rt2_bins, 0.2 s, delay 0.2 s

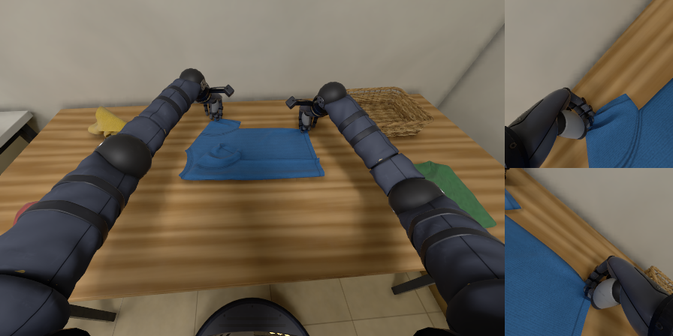R 716 -185 14, -1 1 -100, 100 7 -1, 0, tips 15 46 120, 16 60 125, 4 58 124, -13 54 122, -28 56 109. L 787 136 15, -2 0 -100, -98 19 1, 0, tips 16 -49 120, 22 -59 126, 4 -55 124, -12 -51 122, -27 -53 109. Base. Head 0 50. Camera 125 0 498, 65 0 -76, 0 -100 0

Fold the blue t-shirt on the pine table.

0 128 128 128 128 128 128 254 128 128 128 128 128 128 128 128 128 128 128 128 128 128 128 128 128 128 128 128 128 255 128 128 128 128 129 127 128 128 128 128 129 128 128 128 128 128 128 128 128 128
